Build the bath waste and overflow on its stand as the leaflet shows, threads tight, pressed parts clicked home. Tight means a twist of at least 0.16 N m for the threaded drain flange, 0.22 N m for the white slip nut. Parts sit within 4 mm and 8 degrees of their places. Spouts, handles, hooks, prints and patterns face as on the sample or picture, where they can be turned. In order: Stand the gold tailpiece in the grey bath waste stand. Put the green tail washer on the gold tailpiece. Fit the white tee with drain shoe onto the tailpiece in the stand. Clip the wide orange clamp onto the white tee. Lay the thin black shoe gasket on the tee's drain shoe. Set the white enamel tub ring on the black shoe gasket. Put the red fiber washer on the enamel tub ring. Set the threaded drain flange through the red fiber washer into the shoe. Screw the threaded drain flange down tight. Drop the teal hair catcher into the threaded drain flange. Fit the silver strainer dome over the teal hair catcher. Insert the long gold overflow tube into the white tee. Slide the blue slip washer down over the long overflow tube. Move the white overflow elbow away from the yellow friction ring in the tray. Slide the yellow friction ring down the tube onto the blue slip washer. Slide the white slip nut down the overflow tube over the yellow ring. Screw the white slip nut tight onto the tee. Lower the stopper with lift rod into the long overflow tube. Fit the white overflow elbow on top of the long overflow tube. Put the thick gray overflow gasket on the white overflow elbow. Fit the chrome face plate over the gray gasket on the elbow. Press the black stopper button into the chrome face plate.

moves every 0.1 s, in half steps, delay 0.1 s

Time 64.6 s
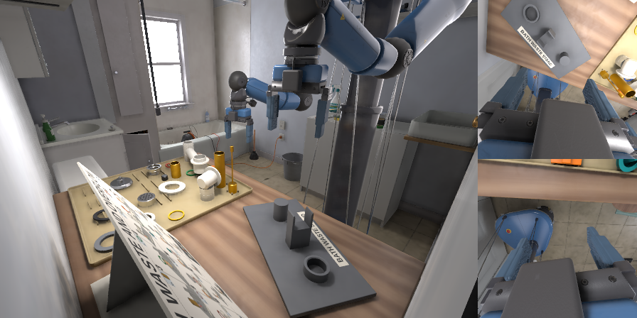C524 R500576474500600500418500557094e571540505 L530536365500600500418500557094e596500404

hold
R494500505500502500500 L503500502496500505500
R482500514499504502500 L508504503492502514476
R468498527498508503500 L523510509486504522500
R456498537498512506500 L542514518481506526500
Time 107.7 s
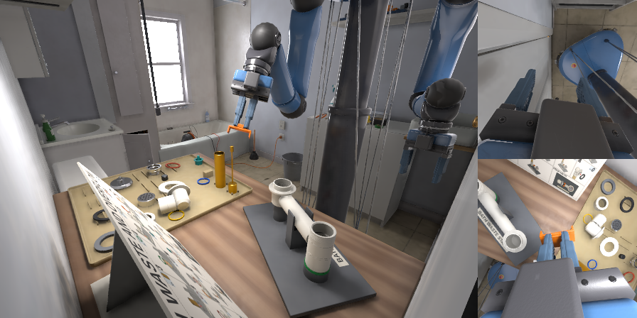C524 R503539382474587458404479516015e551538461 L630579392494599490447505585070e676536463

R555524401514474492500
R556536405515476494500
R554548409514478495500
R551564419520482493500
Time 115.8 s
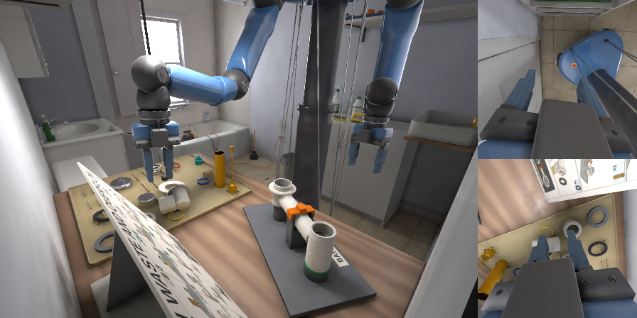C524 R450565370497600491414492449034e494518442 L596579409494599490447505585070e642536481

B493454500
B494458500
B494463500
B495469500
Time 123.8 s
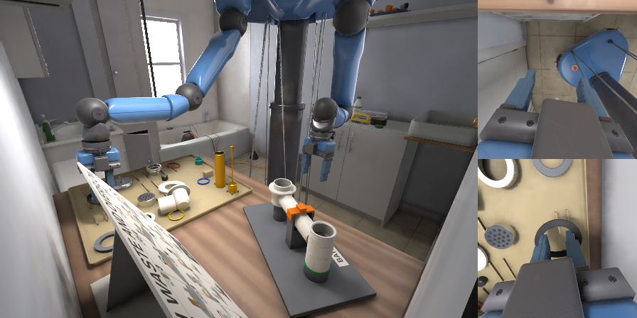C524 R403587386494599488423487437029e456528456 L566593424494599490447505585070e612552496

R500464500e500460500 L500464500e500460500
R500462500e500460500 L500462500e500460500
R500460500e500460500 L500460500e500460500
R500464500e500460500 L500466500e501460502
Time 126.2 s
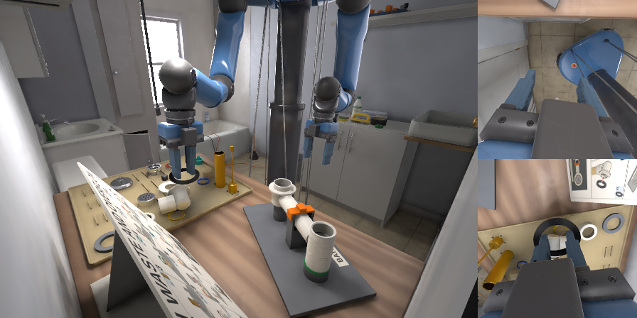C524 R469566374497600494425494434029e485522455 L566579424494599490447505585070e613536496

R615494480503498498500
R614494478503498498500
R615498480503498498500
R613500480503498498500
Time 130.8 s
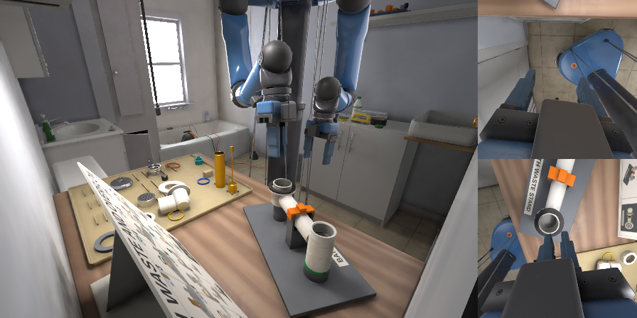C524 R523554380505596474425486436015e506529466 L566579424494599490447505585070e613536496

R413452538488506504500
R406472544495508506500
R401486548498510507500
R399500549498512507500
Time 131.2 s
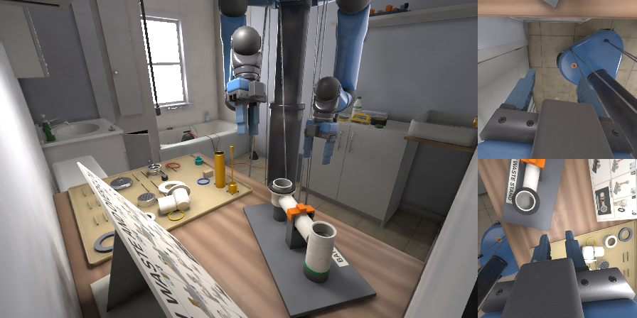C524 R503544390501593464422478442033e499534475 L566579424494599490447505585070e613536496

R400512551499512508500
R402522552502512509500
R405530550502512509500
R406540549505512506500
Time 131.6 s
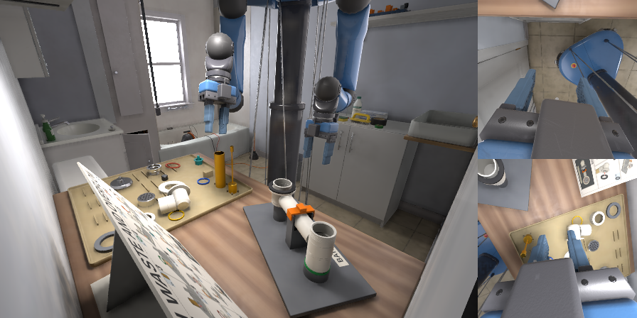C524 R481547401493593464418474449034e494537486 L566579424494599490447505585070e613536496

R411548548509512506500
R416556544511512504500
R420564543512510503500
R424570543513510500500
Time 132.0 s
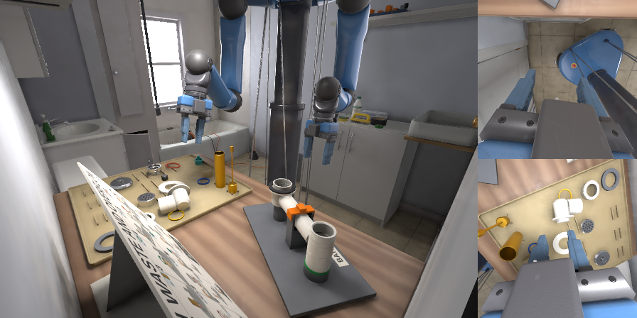C524 R462559411487595471415474454034e492539495 L566579424494599490447505585070e613536496

R430578540514510499500
R439584536516508498500
R449588532515506496500
R459586526514504495500
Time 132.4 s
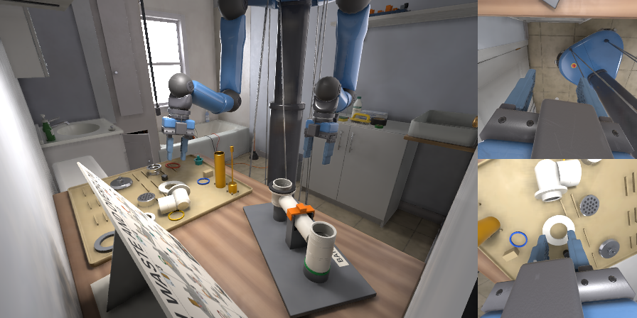C524 R447577420487598483412481457034e491539498 L566579424494599490447505585070e613536496

R470580520514504492500
R481562515512502493500
R490540510509502496500
R495518504506502498500
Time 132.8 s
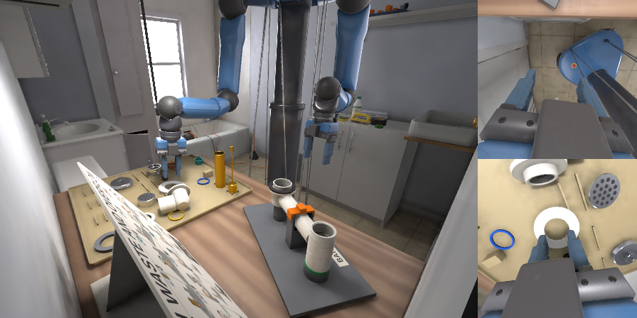C524 R441593424492599493410490458034e489539496 L566579424494599490447505585070e613536496

R498504501
hold
hold
R502514499499500498475
R502528499
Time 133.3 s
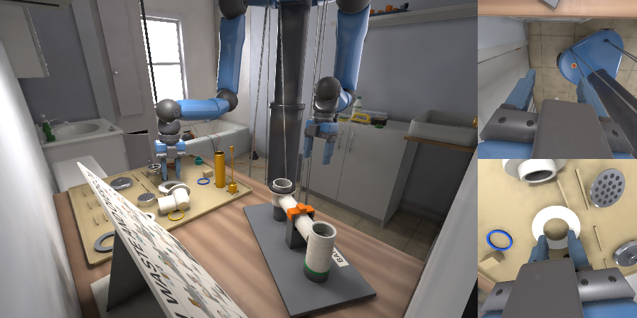C524 R441594424493600495410491458034e488539495 L566579424494599490447505585070e613536496

R500532500
R500530500
R500522500
R500514500498500501518
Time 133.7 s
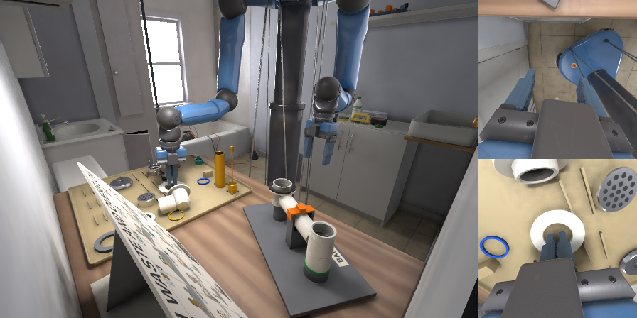C524 R441601424494600494409492458007e488539495 L566579424494599490447505585070e613536496

hold
R500502500
hold
hold
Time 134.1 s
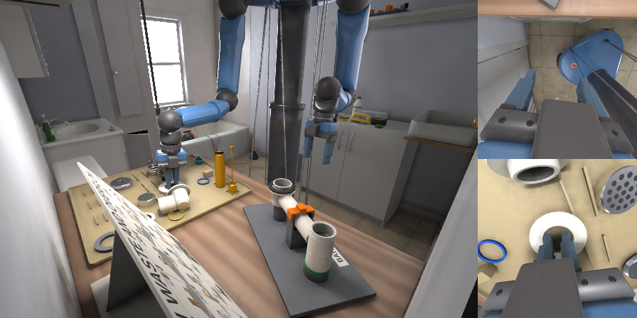C524 R441603424493600494409491458023e488539495 L566579424494599490447505585070e613536496

hold
R500498500
R500486500
R501472502
R507456500
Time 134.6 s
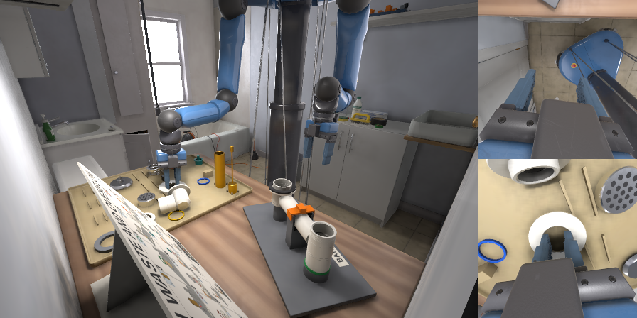C524 R441602424493600493409491458024e488539495 L566579424494599490447505585070e613536496

R515440493499502498500
R531428479499504498500
R549424465497506500500
R564428452496508501500
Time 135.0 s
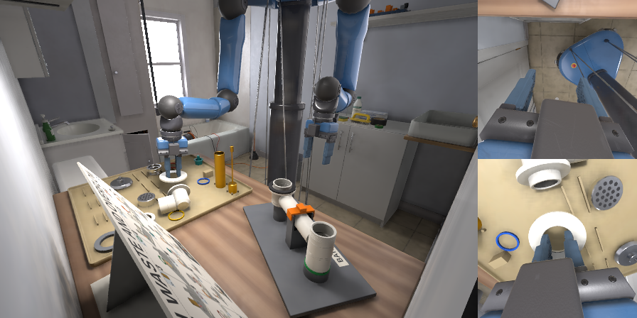C524 R444589422494600493409491460024e488539495 L566579424494599490447505585070e613536496

R573438444496510498500
R580448439496512498500
R581458438498514497500
R586464437498514494500
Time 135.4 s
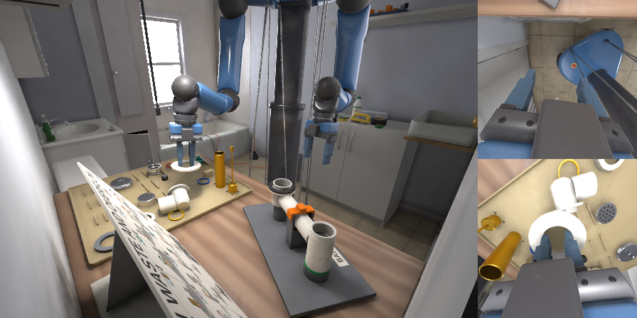C524 R460575410493599490406490467024e489538489 L566579424494599490447505585070e613536496

R587468436500516493500
R587472436500516493500
R589476435500514493500
R590482437501514494500
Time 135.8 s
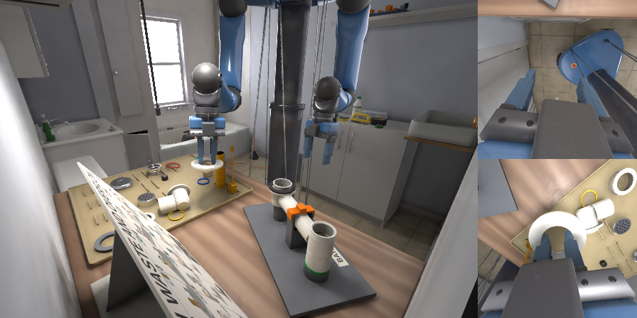C524 R479568396496599490402494479024e492534477 L566579424494599490447505585070e613536496

R590486437501514494500
R592490435504512495500
R589494435504510495500
R582500440505508496500
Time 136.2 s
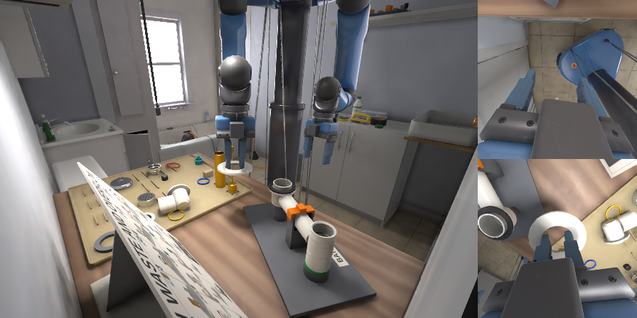C524 R500565381499600493401498489024e498528463 L566579424494599490447505585070e613536496

R574504449506506498500
R554508462507504500500
R533510477507502500500
R514506492
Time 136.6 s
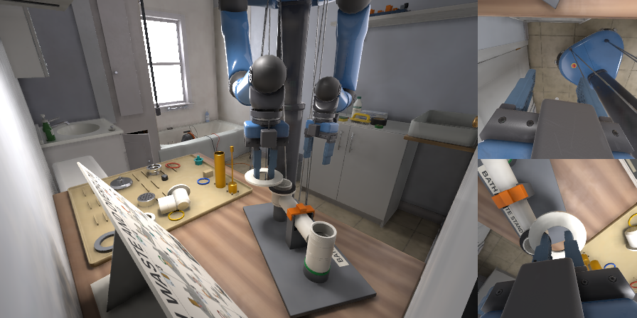C524 R516566370500600498400499494024e505518450 L566579424494599490447505585070e613536496

R503500498
hold
hold
hold
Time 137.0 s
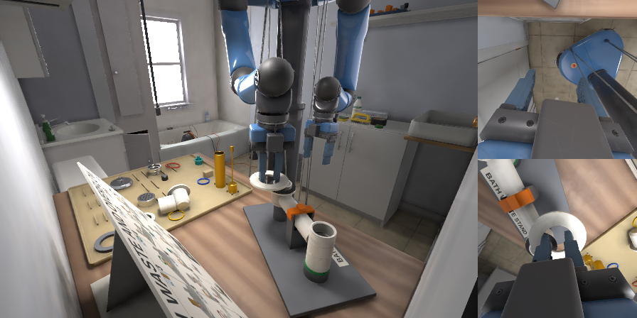C524 R518567369500600500400500495024e506516447 L566579424494599490447505585070e613536496

hold
R510504510
R521508521
R531510531
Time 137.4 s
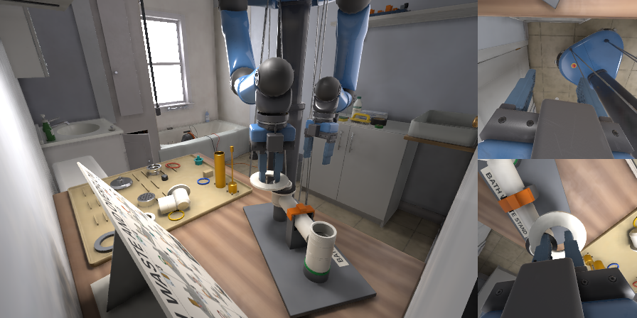C524 R519567369500600500400500495024e506517448 L566579424494599490447505585070e613536496

R538512537
R537514535
R529514528
R517516515
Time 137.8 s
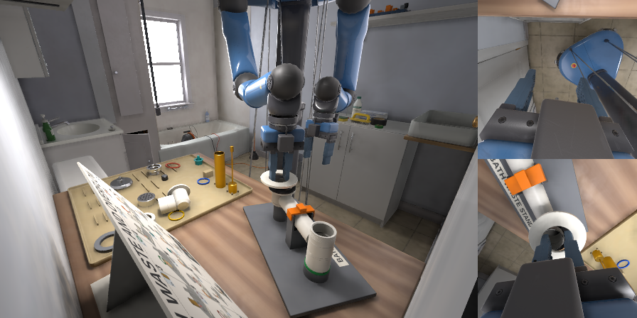C524 R527570377500600499400500495024e508521454 L566579424494599490447505585070e613536496

R506520505503500500500
R501516502
R500510500
hold
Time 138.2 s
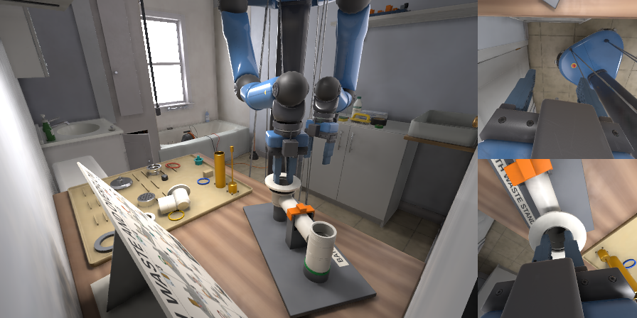C524 R529574379500600500400500495024e509522456 L566579424494599490447505585070e613536496

R500502500
hold
R500502500500500500490
hold
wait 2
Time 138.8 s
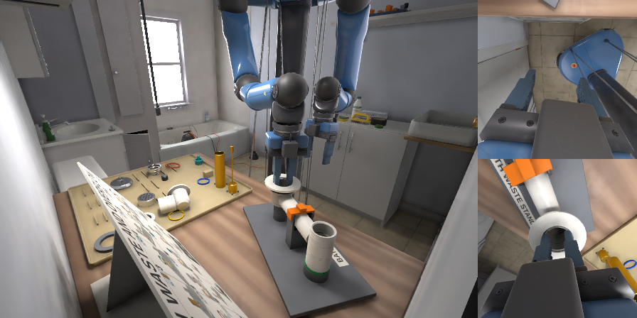C524 R529574379500600500400500495024e509522456 L566579424494599490447505585070e613536496

hold
hold
hold
R498494501
R498488501
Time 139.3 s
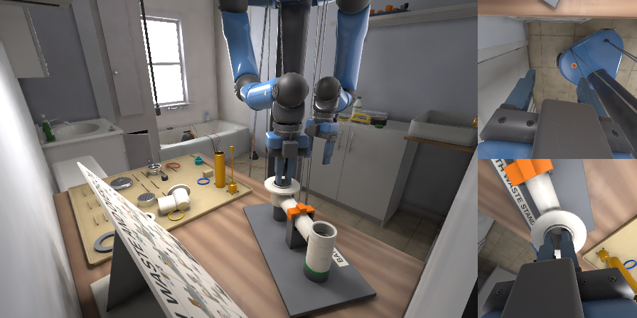C524 R529574379500600500400500495014e509522456 L566579424494599490447505585070e613536496

R500482500
R500482500
R500488500
hold
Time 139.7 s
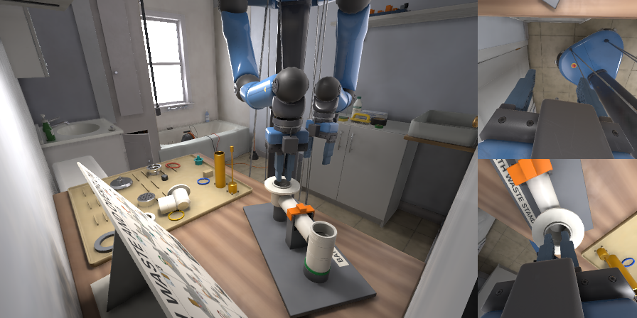C524 R529571379500600500400500495014e509522456 L566579424494599490447505585070e613536496

hold
hold
R500484500497502500500
R497466502492502499500
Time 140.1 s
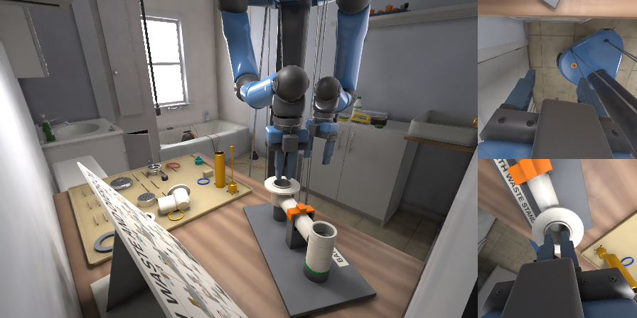C524 R529570379500600500400500495014e509522455 L566579424494599490447505585070e613536496

R489454506475502494500
R477446513460504490500
R455442537463506491500
R434442558474508495540
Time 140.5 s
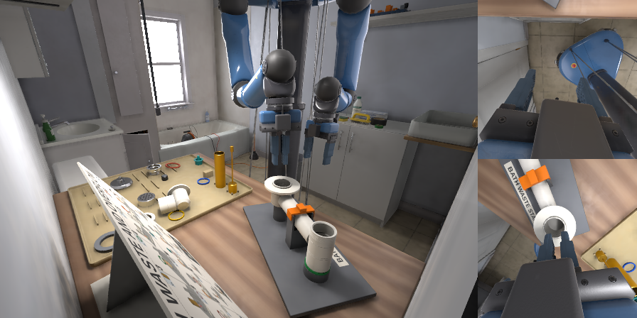C524 R525560381504598479400504497014e506528465 L566579424494599490447505585070e613536496

R421454568480512497540
R415470573484514499540
R414482575488514501540
R414492578490516503540
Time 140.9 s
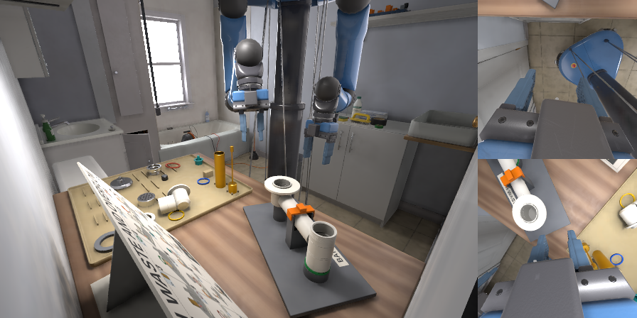C524 R507550397504593464400506505041e499536483 L566579424494599490447505585070e613536496

R411500581494518505527
R409506582499520506500
R409512582504520505500
R412520582506522505500
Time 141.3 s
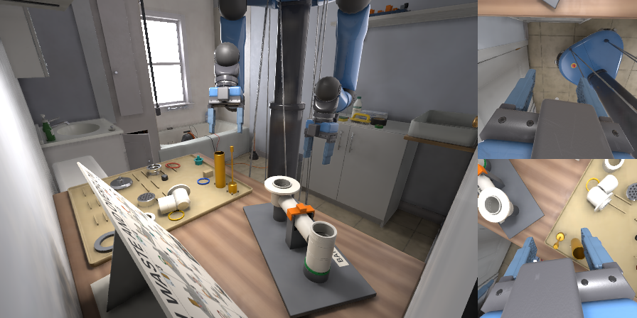C524 R488551414496592461402504519076e496540502 L566579424494599490447505585070e613536496

R412526582509522506500
R410530583512524506500
R413534584516524505500
R416538584518522504500
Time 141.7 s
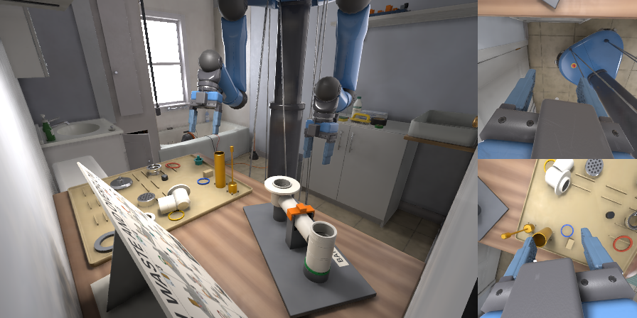C524 R468556433487594469406499535076e499539516 L566579424494599490447505585070e613536496

R417544583520520503500
R418550580521520501500
R421558578520518500500
R425562577519516498500
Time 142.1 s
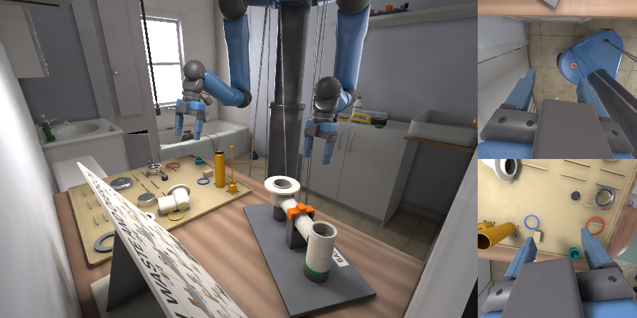C524 R450566450483597485413492548076e504539519 L566579424494599490447505585070e613536496

R430570573519514495500
R435576567517512492500
R446580558514510489500
R458580547515510486500
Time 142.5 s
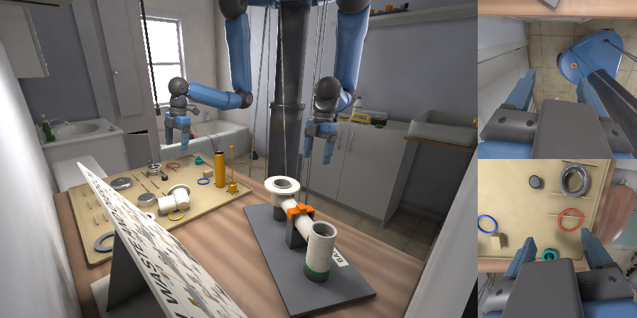C524 R436582466487599498417491555076e505539515 L566579424494599490447505585070e613536496

R474562532513506485500
R487538520513504485500
R496518508508502491500
R500506503502500496500
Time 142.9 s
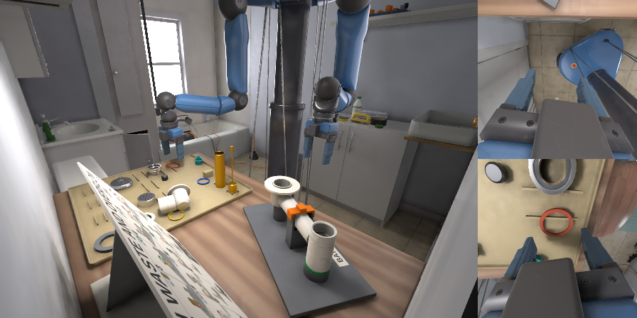C524 R431594472499600508419494558076e500540510 L566579424494599490447505585070e613536496

hold
R500498500
R500502500
R501514502502500499500
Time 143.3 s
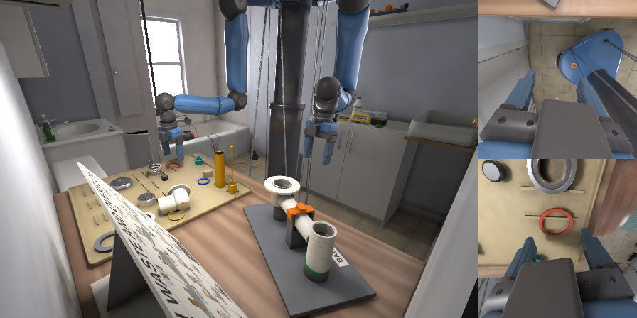C524 R431594472500600508419495558076e499540509 L566579424494599490447505585070e613536496

R502528503503500498500
R498530501
R497528500
R499522498
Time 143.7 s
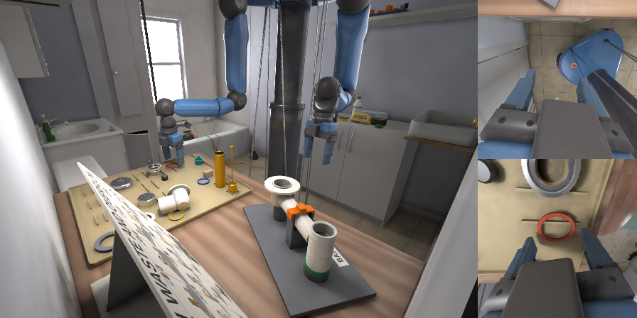C524 R431600472501600510419495558076e498540509 L566579424494599490447505585070e613536496

R500514500500500500460
R500508500500500500460
R500502500500500500460
hold
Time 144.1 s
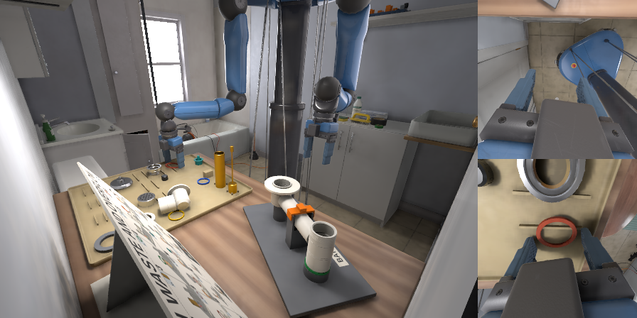C524 R431603472501600510419495558073e498540509 L566579424494599490447505585070e613536496

R500498500500500500460
R500500500500500500490
R500498500500500500490
R501488502500500500490
R504474502
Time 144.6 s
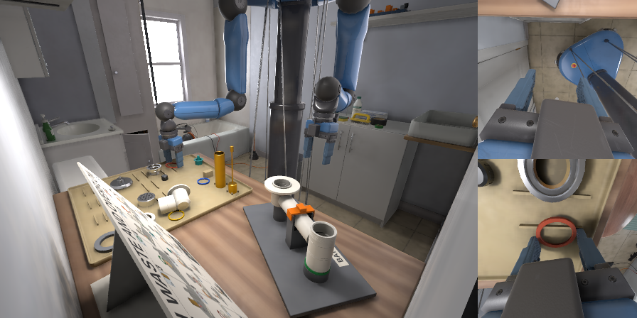C524 R431602472501600510419495558062e498540509 L566579424494599490447505585070e613536496

R506458498496500508500
R510444490491502514500
R523430470487506515500
R540422450485510514500
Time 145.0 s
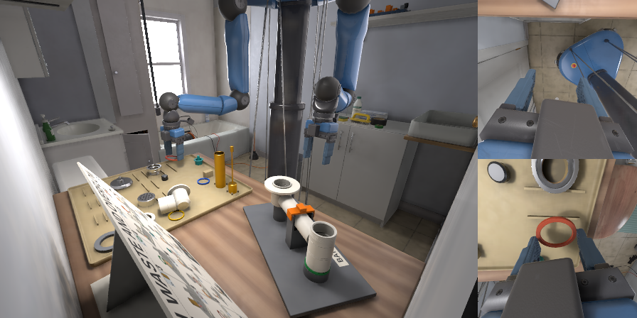C524 R433592470494600505420492559062e502540511 L566579424494599490447505585070e613536496

R552428433483510508500
R561438421480510503500
R566448415480512497500
R569456412481514492500
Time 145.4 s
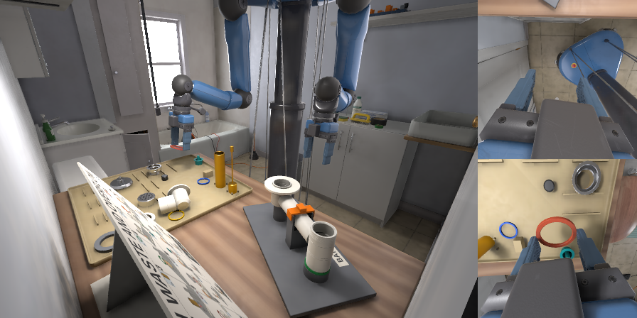C524 R445576455488599493425496566062e504539516 L566579424494599490447505585070e613536496

R573462411482516486500
R577466409485516484500
R577470406484516482500
R578476408484518479500
